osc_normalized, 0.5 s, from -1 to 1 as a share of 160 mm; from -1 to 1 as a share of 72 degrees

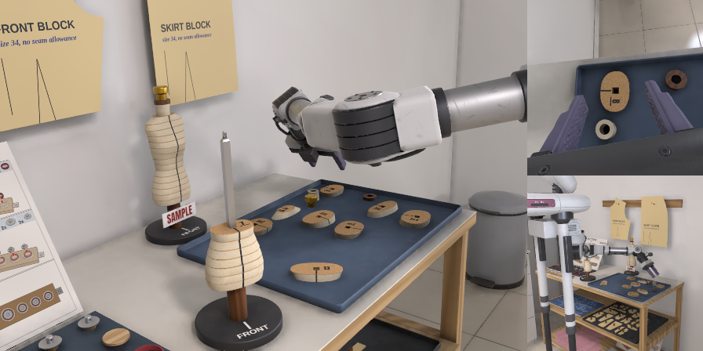R 865 -59 854, 21 -67 -71, -95 -31 1, 64. Base. Camera 25 830 1213, 74 -61 -30, -65 -76 -5

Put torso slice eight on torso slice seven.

[0.101, -0.125, -0.160, -0.012, -0.009, -0.144, -0.16, 0.000, 0.000, 0.000]
